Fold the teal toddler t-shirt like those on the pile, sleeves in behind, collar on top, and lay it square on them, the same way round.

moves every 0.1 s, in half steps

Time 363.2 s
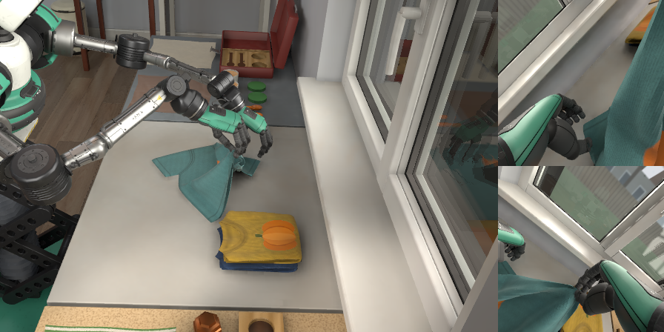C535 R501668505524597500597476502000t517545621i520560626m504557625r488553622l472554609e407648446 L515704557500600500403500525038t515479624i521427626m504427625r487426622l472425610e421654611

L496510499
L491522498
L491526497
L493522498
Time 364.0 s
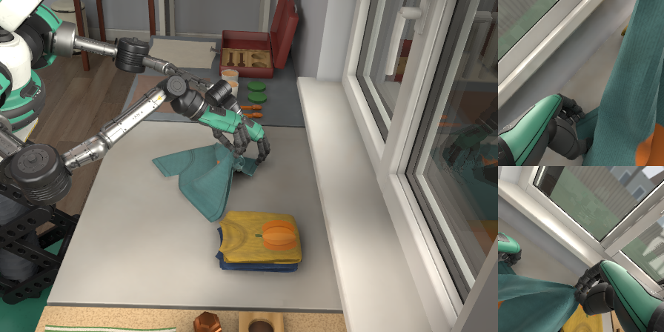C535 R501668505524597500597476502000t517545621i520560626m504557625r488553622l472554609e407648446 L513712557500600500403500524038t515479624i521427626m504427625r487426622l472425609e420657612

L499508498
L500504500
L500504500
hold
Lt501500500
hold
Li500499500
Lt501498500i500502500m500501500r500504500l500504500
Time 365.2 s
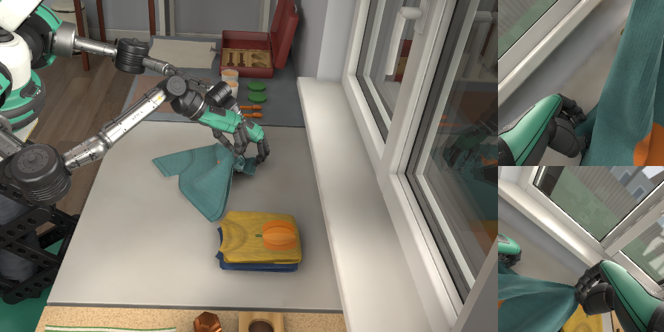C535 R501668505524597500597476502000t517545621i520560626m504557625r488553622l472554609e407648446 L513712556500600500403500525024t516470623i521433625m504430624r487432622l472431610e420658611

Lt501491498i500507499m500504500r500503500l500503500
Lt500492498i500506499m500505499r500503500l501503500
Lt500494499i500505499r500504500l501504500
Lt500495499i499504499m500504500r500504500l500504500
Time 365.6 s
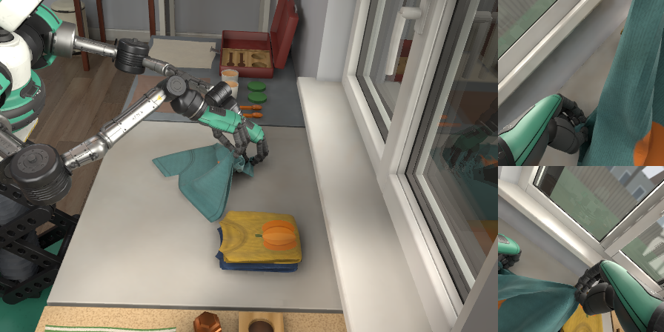C535 R501668505524597500597476502000t517545621i520560626m504557625r488553622l472554609e407648446 L513712556500600500403500525009t516461621i521439624m504435624r487436622l472434610e420658611

Li499504499
Lt500496499i500504499m500503500r500503500l500503500
Li500504500
Lt500496499m500502500r500502500l500502500
Li500504499m500502500r500502500l500502500
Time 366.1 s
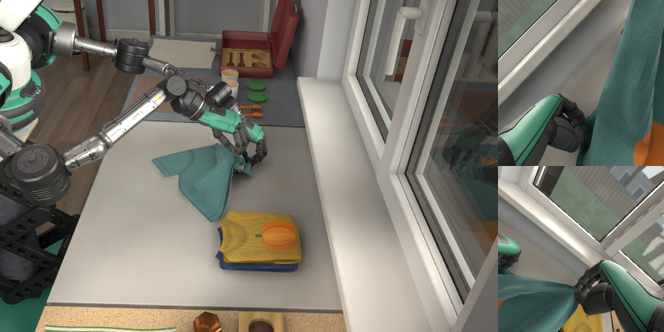C535 R501668505524597500597476502000t517545621i520560626m504557625r488553622l472554609e407648446 L513712556500600500403500524002t516458621i521442624m504439624r487441622l472439610e420658611

Lt501495499i500505499m500503500r500503500l500502500
Ll500502500
Lt501494499m500503500
Lt501493498i500506498r500502500l500502500
Li500507498m500503500l500502500
Lt501493497r500502500l500502500
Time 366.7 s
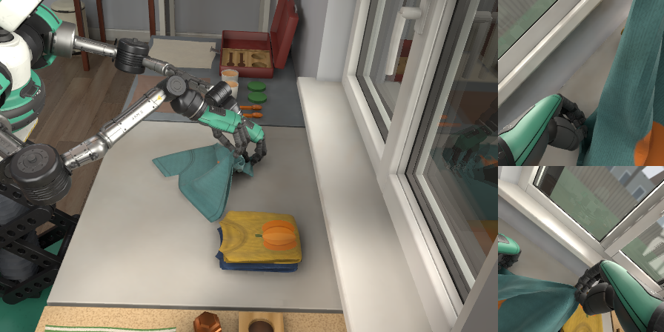C535 R501668505524597500597476502000t517545621i520560626m504557625r488553622l472554609e407648446 L513712557500600500403500524000t516457621i521443625m504442624r487445622l472443610e420658611

Li499508498l500502500
Lt501492497m501503499r500502500
hold
Lt501491497l500501500
Li500508497m500503499
L499500502
R501500504 L499492504499498498500r500501500
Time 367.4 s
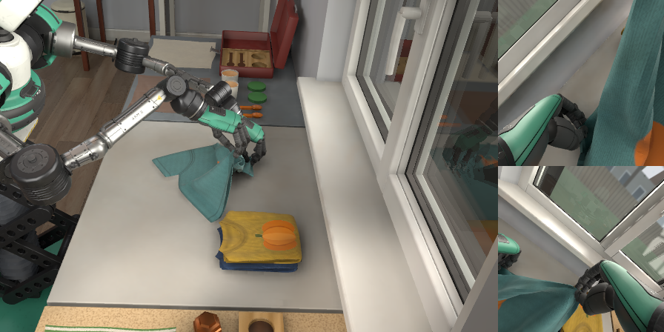C535 R501668505524597500597476502000t517545621i520560626m504557625r488553622l472554609e407648446 L513712557500600500403500524000t516458622i521443625m504443624r488447622l472445610e420658612

R502500506 L502480506499496496500t501490497i499509497
R501502510501500502500 L504470507499496496500l500501500e502484512
R501502510 L507466510499496496500m500503499e501480510
R503504510 L508468512499496496500t501490496i499510497r500501500
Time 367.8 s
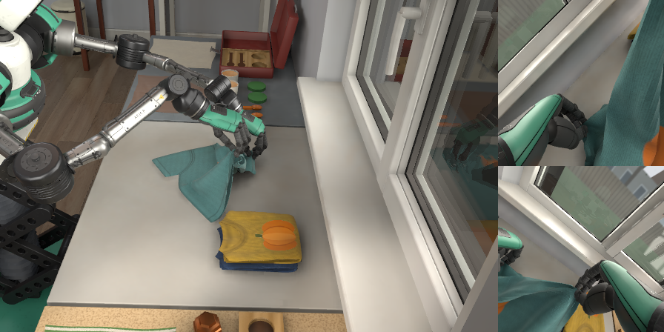C535 R502668507523597500597477501000t517545621i520560626m504557625r488553622l472554609e408648447 L514707558503600499402503521000t516457622i521442625m504444625r488448622l472446610e420655614

R503506510 L510470514498494494500m500504499l501501500
R503508511501500502500 L511468517499490490500
R503508511 L513466521498488486500t501489496i500511496
R505510511499500502500 L516464526499486484500r500501500l500501500
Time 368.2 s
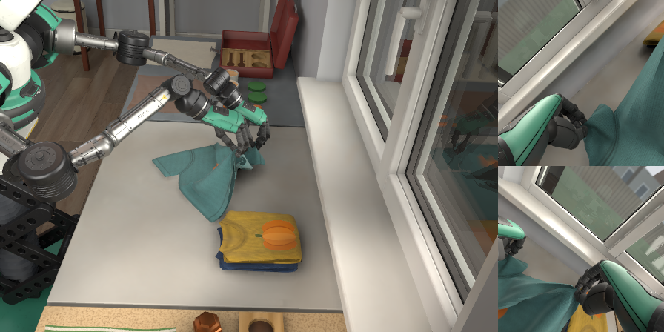C535 R503670509522598501598478501000t517545621i520560626m504557625r488553622l472554609e410649449 L517700562511599499402511515000t516457623i521443626m504444625r488449622l473447610e420653617

R506514513499500502500 L519464530499486484500m500504498
R508516512 L522466531499486484500
R508518514501500502500t503524487 L524470532497486484500
R508518512 L524476530497484484500
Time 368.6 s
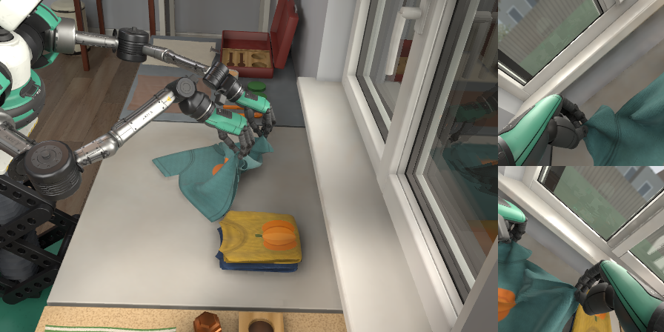C535 R504673511520598500598480502000t517545621i520560626m504557625r488553622l472554609e411650451 L523694568522598499403522505000t516457623i522443626m504445625r488449622l473447610e419652621

R506518515501500504500 L525484528499484484500
R506516513e508498512 L524494524502486485500
R508514512 L523500522502490485500
R508514514499500502500 L523504520502490485500
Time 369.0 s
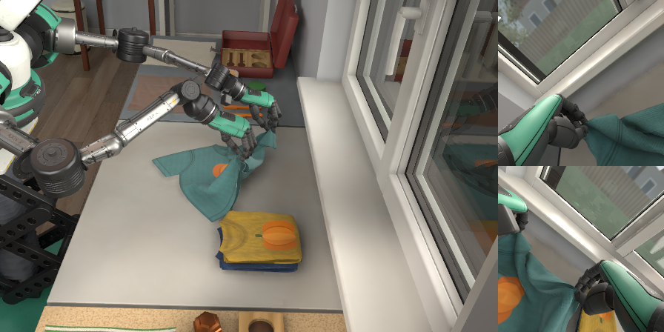C535 R506676514519598501598481501000t517545621i520560626m504557625r488553622l472554609e413650454 L528693573532595502405532496000t516457623i522443626m504445625r488449622l473447610e419653621

R508516514 L523506520502490485500
R508514514 L524512518502490485500
R508514512501500502500 L527514519502490485500
R508514514 L526520517502490485500
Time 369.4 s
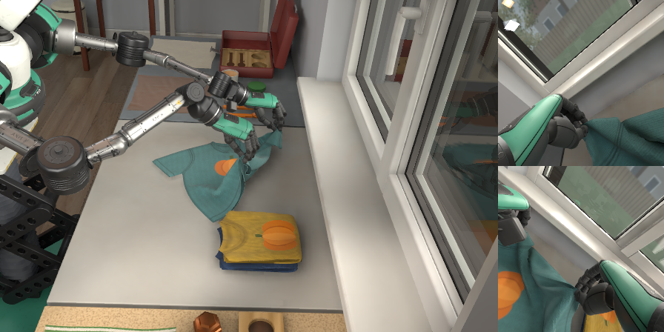C535 R508680516516599500599484502000t517545621i520560626m504557625r488553622l472554609e414651457 L534695577541591505410541490000t516457623i522443626m504445625r488449622l473447610e419655619

R508514512501500502500 L523520514502492485500
R505508509 L514518511501494489500
hold
R500498500
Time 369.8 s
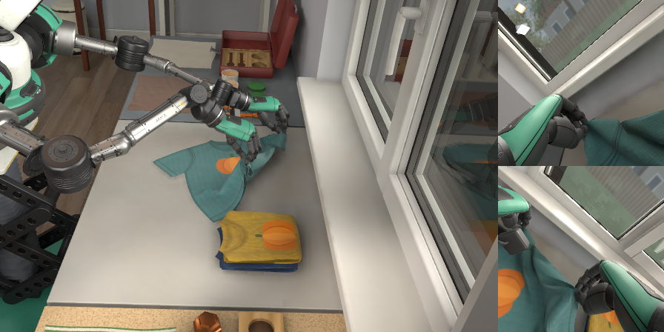C535 R509681518516599500599484502000t517545621i520560626m504557625r488553622l472554609e415651459 L536698579546588507413547487000t516457622i522443626m504445625r488449622l473447610e419657616

hold
L500498500
hold
hold
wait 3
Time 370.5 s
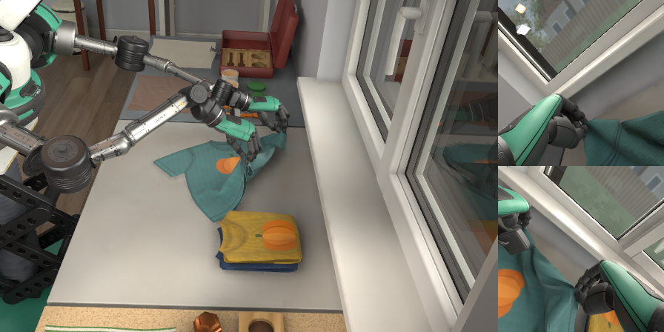C535 R509681518516599500599484502000t517545621i520560626m504557625r488553622l472554609e415651459 L536697579546588507413547487000t516457622i522443626m504445625r488449622l473447610e419657616

L500498500
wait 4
L504506501
L508514500499500498500
L512522498
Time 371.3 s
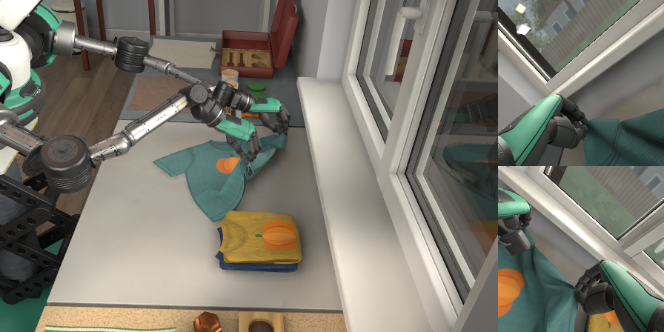C535 R509681518516599500599484502000t517545621i520560626m504557625r488553622l472554609e415651459 L538699579547588507413547487000t516457622i522443626m504445625r488449622l473447610e419658614

L516526497501500496500
L518528499
L516528497
L514524498501500498500
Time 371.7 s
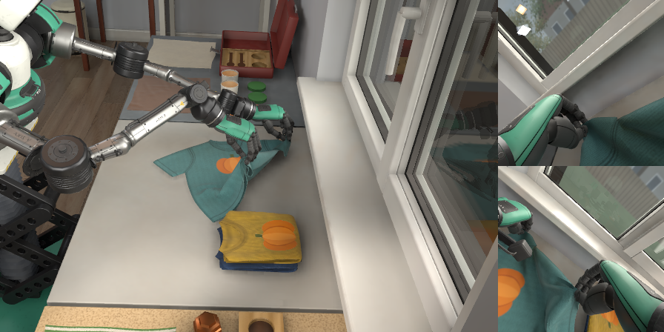C535 R509681518516599500599484502000t517545621i520560626m504557625r488553622l472554609e415651459 L541705578548587507414549487000t516457622i522443626m504445625r488449622l473447610e420659607

L512520498
Lt500494497i499507497m500502499r500498500l500498500
L504502499499500498500t500503500i499501499m500498500r500493500l500495500
Lt499509502i499497500m500495501r500490500l500493500
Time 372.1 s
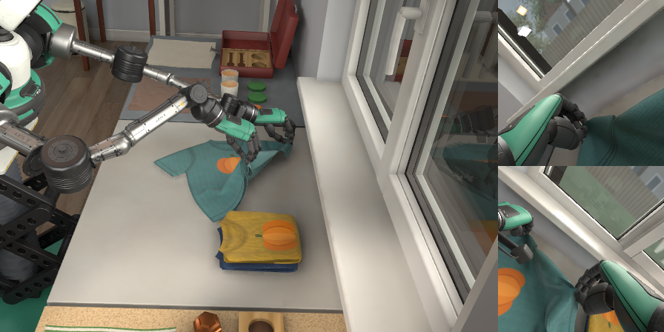C535 R509681518516599500599484502000t517545621i520560626m504557625r488553622l472554609e415651459 L543707578549587507414550487000t516459622i521443625m504443625r488445622l473444610e420660602

Lt499510502
Ll500494500
Li500498500m500498500r500498500l500495500
Lt500506500i500494500m500495500r500495500l500493500
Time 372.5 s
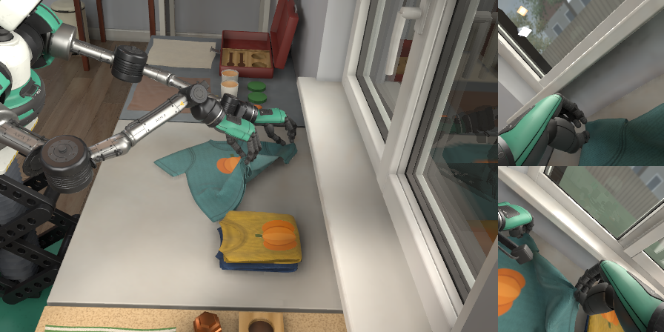C535 R509681518516599500599484502000t517545621i520560626m504557625r488553622l472554609e415651459 L543707578549587507414550487013t515467624i521440626m504439625r487439622l473437610e420660601

Lr500495500
Lt500504500i500496500
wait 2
Lt500502500i500498500m500498500r500498500l500497500
Lt500504500i500496500m500496500r500496500l500495500
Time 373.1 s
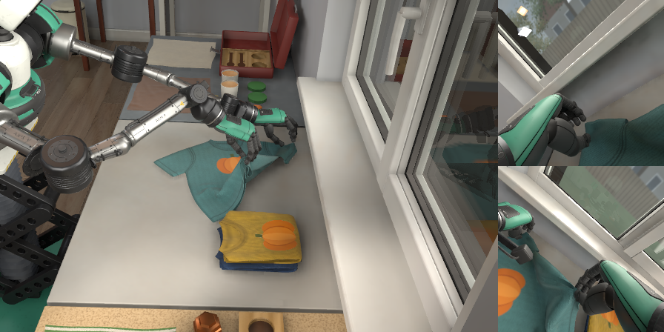C535 R509681518516599500599484502000t517545621i520560626m504557625r488553622l472554609e415651459 L543707578549587507414550487024t514473624i521434626m504434626r487433622l473431610e420660601

hold
hold
hold
hold
L497482503499500504500t501502500i500498500m500498500r500498500l500499500
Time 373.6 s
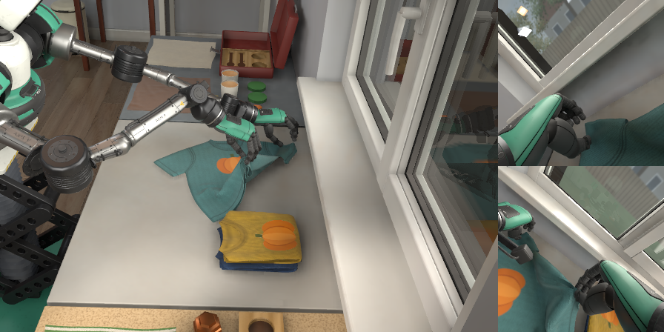C535 R509681518516599500599484502000t517545621i520560626m504557625r488553622l472554609e415651459 L543707578549587507414550487030t514476624i521431626m504431626r487430622l472428610e420660601

L493466504499500511500m500497500l500498500
L488456508498500513500t500503500i500497500m500497500r500497500l500497500e506474540
L483462505498500513500m500498500e505476538
L481468508498498513500t500503500i500497500m500497500r500497500l500497500
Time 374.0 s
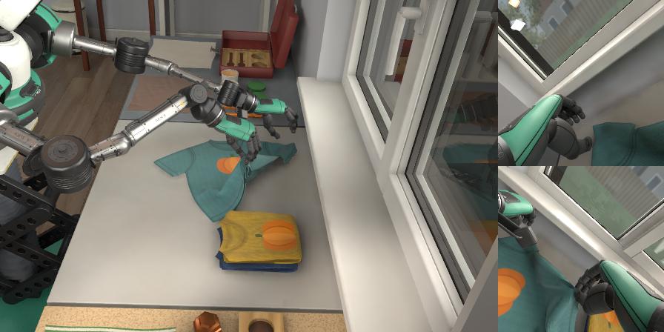C535 R509681518516599500599484502000t517545621i520560626m504557625r488553622l472554609e415652459 L540700579543590507411543487036t515478624i521428626m504428626r487427622l472425610e421656608

L480476504496500514500
L474484504496498516500t500503500i500498500m500498500r500498500l500498500
L467490501497496520500i500498500m500498500r500498500l500498500
L459494502496496520500
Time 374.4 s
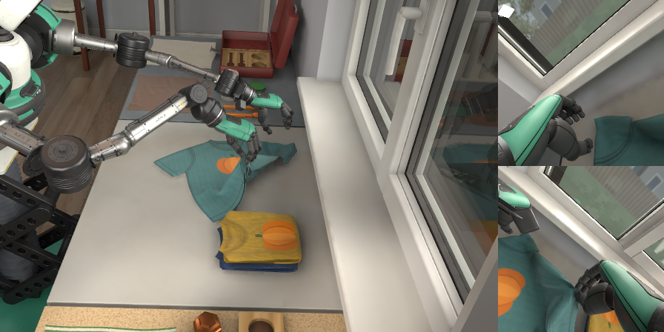C535 R509681518516599500599484502000t517545621i520560626m504557625r488553622l472554609e415652459 L534697580531595505406531484042t515481624i521425626m504425626r487424622l472422610e421654613

L452494502496496520500t500502501i500498500m500498500r500498500l500498500
L448496501496496520500
L448496499496494522500t500502500r500498500
L452498500496494522500i500499500
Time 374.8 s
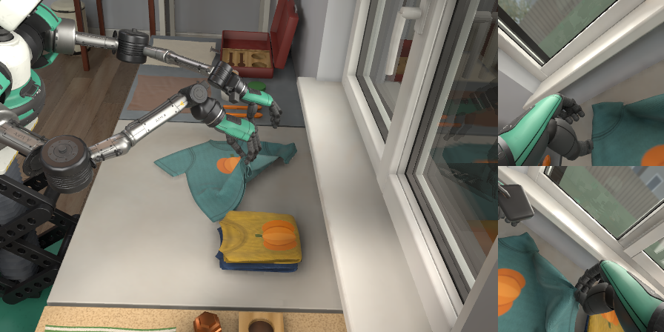C535 R509681518516599500599484502000t517545621i520560626m504557625r488553622l472554609e415652459 L523696580518598503404518480045t515483625i521423626m504423626r487423622l472421610e419653620

L460498499496496520500
L468502499496496516500
L475508499498498513500
L477516499497498511500
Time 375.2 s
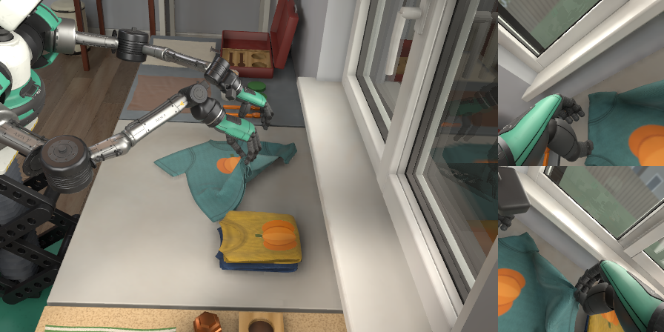C535 R509681518516599500599484502000t517545621i520560626m504557625r488553622l472554609e415652459 L517697580507600502403507478046t515484624i521423626m504423626r487422622l472421610e419653622

L481522499497498511500
L483526499497498511500
L487526500498498509500e501502498
L494518500
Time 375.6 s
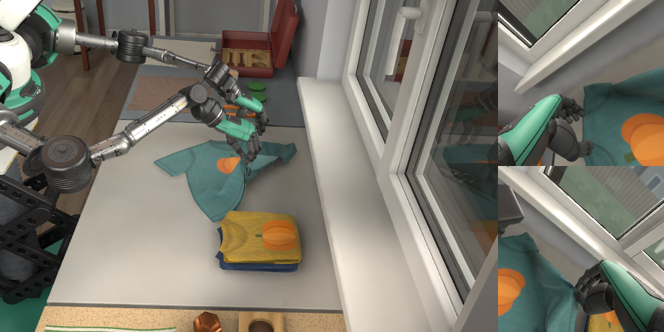C535 R509681518516599500599484502000t517545621i520560626m504557625r488553622l472554609e415652459 L513702580501600500403501476046t515484624i521423626m504423626r487422622l472421610e418655623

L498508501501500502500
hold
hold
hold
L504506501
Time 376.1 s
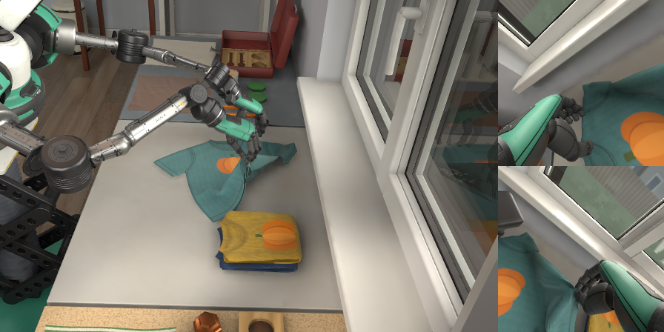C535 R509681518516599500599484502000t517545621i520560626m504557625r488553622l472554609e415652459 L513703580500600500403500476046t515484624i521423626m504423626r487422622l472421610e418655622

L511516501500502500500
L511522503500504500500
L511520501
L507518504500504500500
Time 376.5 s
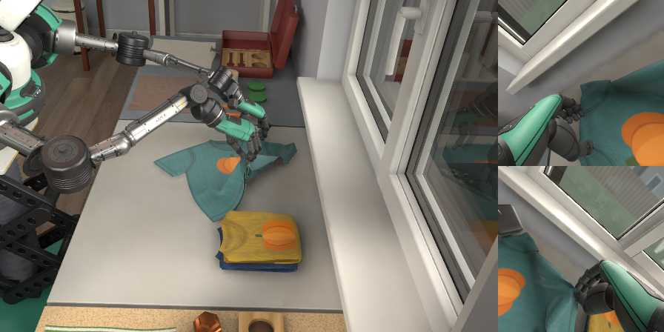C535 R509681518516599500599484502000t517545621i520560626m504557625r488553622l472554609e416652459 L516707580500600500402500478046t515484624i521423626m504423626r487422622l472421610e419656620

L506516500
L502516501
L502514499
L500512500
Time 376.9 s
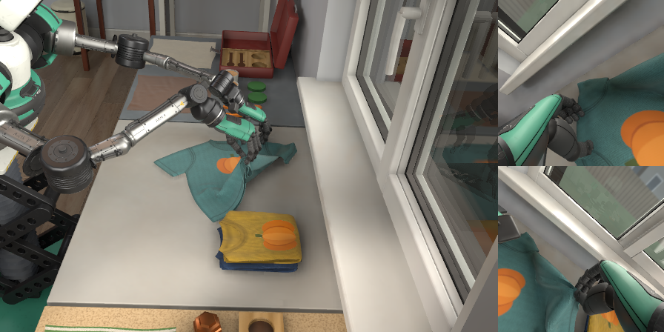C535 R509681518516599500599484502000t517545621i520560626m504557625r488553622l472554609e415652459 L517710580500600500402500479046t515484624i521423626m504423626r487422622l472421610e419657619

L500510500
L500510500
L500510500
hold
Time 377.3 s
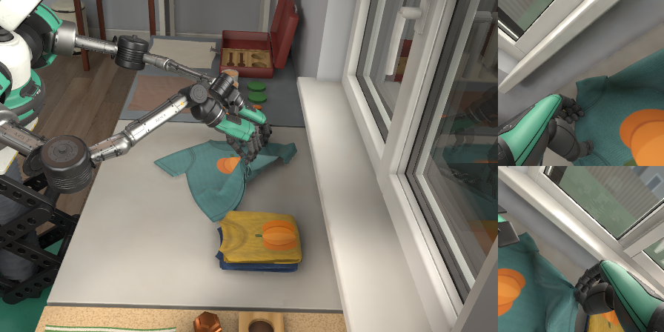C535 R509681518516599500599484502000t517545621i520560626m504557625r488553622l472554609e415652459 L517712580500600500402500479046t515484624i521423626m504423626r487422622l472421610e419658618

L500502500
Lm500499500
Lm501499500
Lt501499500
Lt501497500i500502500m500501500r500505500l500504500
Lt501492499i500504499m500502499r500507500l500506500
Lt501487498i500507499m500504499
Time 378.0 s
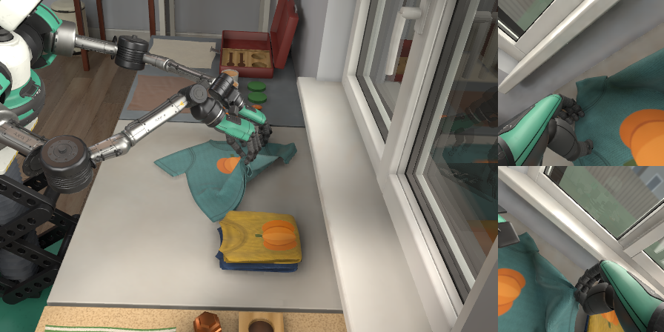C535 R509681518516599500599484502000t517545621i520560626m504557625r488553622l472554609e415652459 L517712580500600500402500479043t515482624i521424625m504424625r487426622l472424610e419658618

Lt501488498i500507499m500504499r500504500l500503500
Lt501488498i500507499m500505500r500503500l500503500
Lt500493499i500505499m500504500r500503500l500504500
Lt500495499i500505499m500504500r500504500l500504500
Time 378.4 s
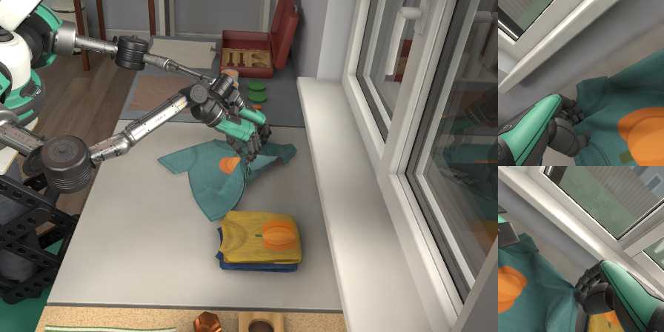C535 R509681518516599500599484502000t517545621i520560626m504557625r488553622l472554609e415652459 L517712580500600500402500479022t516468622i521432624m504429624r487431622l472429610e419658618

Lt500499500i500502500m500503500r500504500l500504500
Lt500499500i500503500m500503500r500504500
Li500501501l500503500
Lt500495499i500504500m500503500r500502500
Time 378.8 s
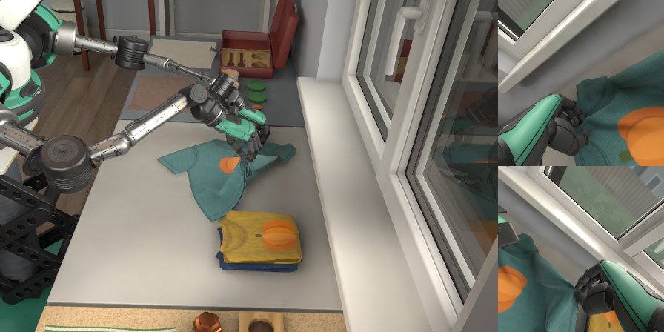C535 R509681518516599500599484502000t517545621i520560626m504557625r488553622l472554609e415652459 L517712580500600500402500479018t516467622i521435624m504433624r487435622l472433610e419658618

Lr500502500l500502499
Lt500492499i500505499m500504500r500502500l500502499
Lt500494499i500505499r500503500l500503500
Lt500494499i500505499m500504500
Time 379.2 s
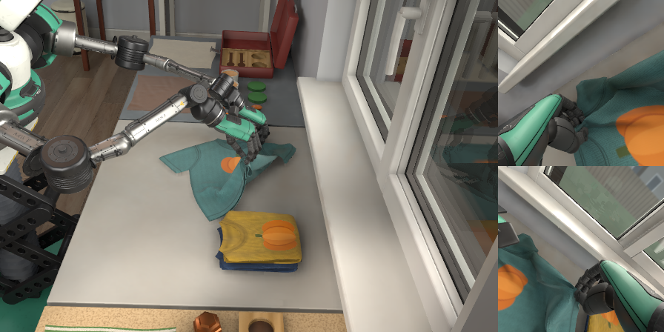C535 R509681518516599500599484502000t517545621i520560626m504557625r488553622l472554609e415652459 L517712580500600500402500479007t516460621i521440624m504437624r487438622l472436609e419658618

Li500504499m500504499r500503500l500503500
Lt500495498i500504499r500503500l501503500
Lt500495498i500504499m500503499r500503500l500503500
Lt500494498i500504499
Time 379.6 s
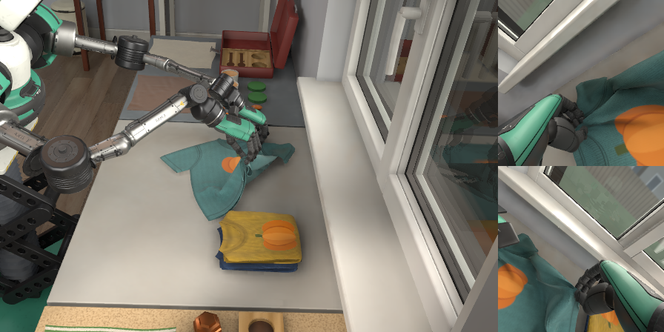C535 R509681518516599500599484502000t517545621i520560626m504557625r488553622l472554609e415652459 L517712580500600500402500479003t516458621i521442624m504440624r487442622l472440609e419658618

hold
Li499504499m500503500r500501500l500501500
Li499505499r500502500
Lt500494498l501501500
Lt501493498i500506499m500503499l500502500
Lm500503499r500502499
Lt501492497i500506498
Lt500491497m500504499l500501500
Li500506498r500501500
hold
Li500507498r500501500l500501500
Lt500491497
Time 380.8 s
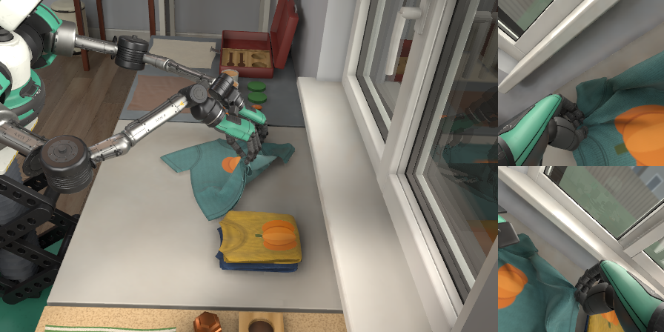C535 R509681518516599500599484502000t517545621i520560626m504557625r488553622l472554609e415652459 L517712580500600500402500479001t516459622i521443625m504442625r487445621l472444609e419658618

R499500498 L498494501r500501500
R500498494 L498486501499502498500t501490497m500504499r500501500
R500498492 L499478502i499508497l501501500
R499496490 L499472502499502498500r500501500
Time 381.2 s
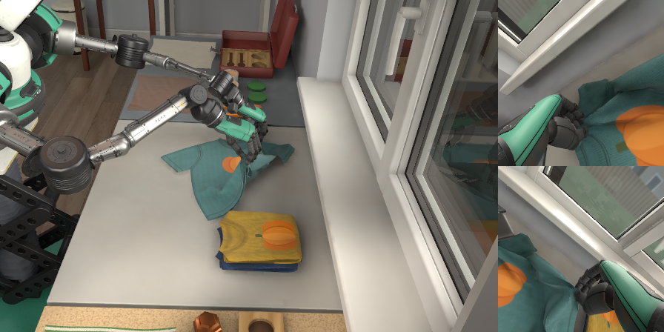C535 R509681517516599500599484502000t517545621i520560626m504557625r488553622l472554609e415652459 L517709580501600500402501480001t516458623i521443625m504442625r487446621l472445609e418657620

R501498489 L497470503t500489496m501505498r500502500l500501500
R503496489 L497468503501502498500i500509497l500501500
R503496489 L495464506501504496500
R503492489 L495460504500506494500
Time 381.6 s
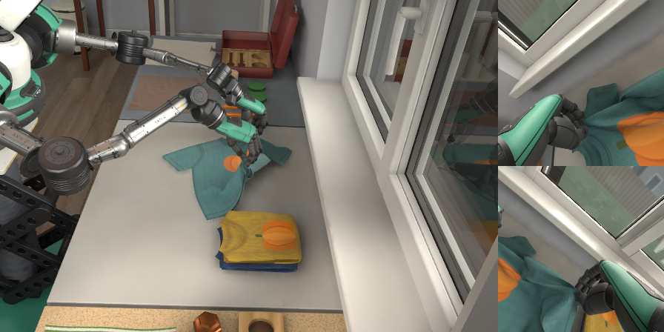C535 R509681514516599500599484502000t517545621i520560626m504557625r488553622l472554609e415651458 L516703581503600500402503482001t517458623i521443625m504443625r487448622l472446609e418656623

R503490489499500498500 L492456507500506494500e496482528
R505488488 L492452509502506493500
R504486486499500498500 L491448511502506493500
R506486484 L490448509500506494500
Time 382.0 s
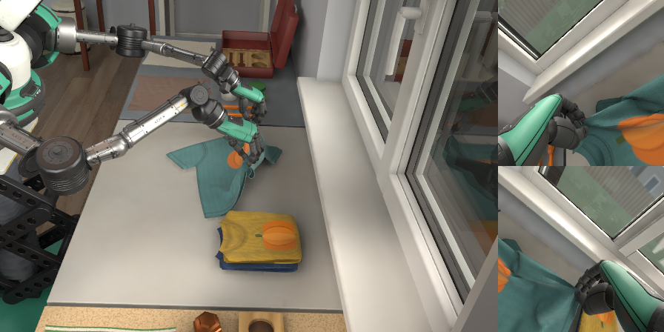C535 R510678512517599500599483502000t517545621i520560626m504557625r488553622l472554609e414651457 L515693583508600501401508486001t517458623i521443625m504443625r487448622l473446609e417652628

R504484484501500498500 L490446509500506494500
R504482486 L490444509500506494500
R503480489499500498500 L492442507502506493500
R503478491499502496500 L491446505502506493500
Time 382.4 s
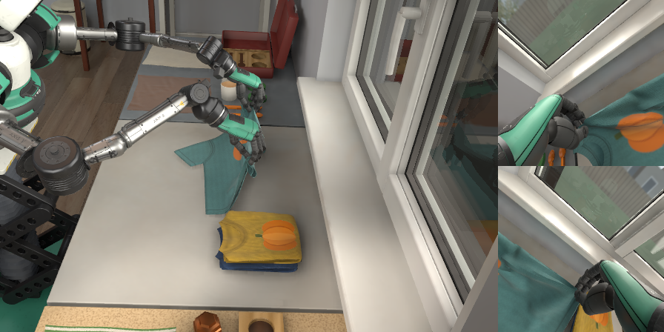C535 R511675509518598500598482502000t517545621i520560626m504557625r488553622l472554609e414650455 L513682585513599501401513491001t517458623i521442625m504443625r487448622l473446609e415650633

R503478491 L493448504502506493500
R502476493501500496500 L493448504500506492500
R502472493501500496500 L492448502500508492500e493480519
R503470495500500494500e498486494 L492450502501508489500
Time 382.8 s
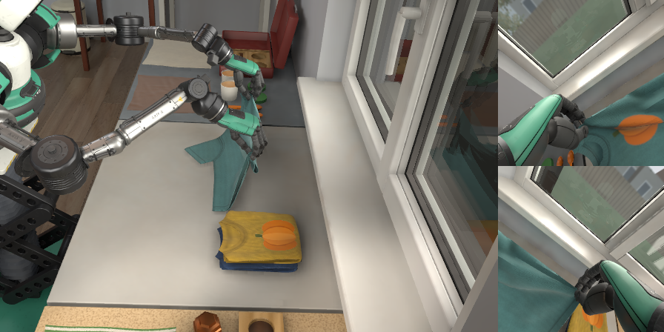C535 R512670508521598500598479501000t517545621i520560626m504557625r488553622l472554609e413649454 L512672585519598501402519495001t517458623i521442625m504443625r487448622l473446609e414647637

R503468495500500494500e501484496 L494450502501506489500
R503468497i500481492 L494452500500506492500
R501480498 L496470499501504496500
R502490499499500498500
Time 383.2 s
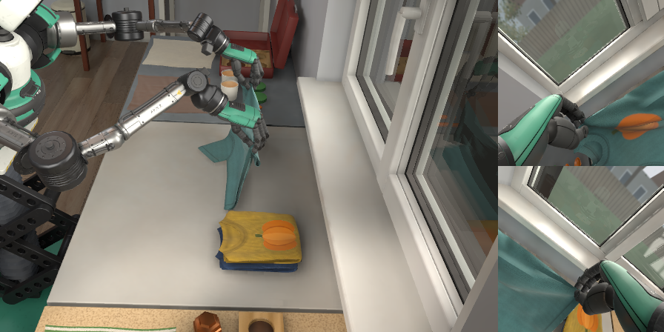C535 R512665507524597500597476501000t517545621i522560626m504557625r488553622l472554609e414646454 L511665585524597501403524499001t517458623i521442625m504443625r487448622l473446609e413644639

L500498500
hold
hold
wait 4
R504476501501500496500 L505476503498500494500
